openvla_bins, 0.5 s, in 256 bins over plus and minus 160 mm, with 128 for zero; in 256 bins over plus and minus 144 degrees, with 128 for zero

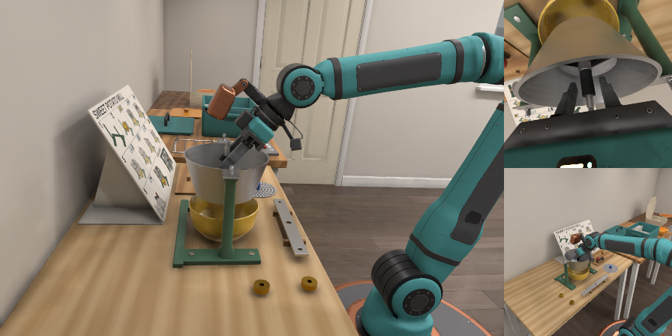R -57 -15 775, -69 70 20, 7 35 -94, 41. Camera 425, 8 -94 -34

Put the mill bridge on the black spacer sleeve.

129 116 124 128 128 128 107
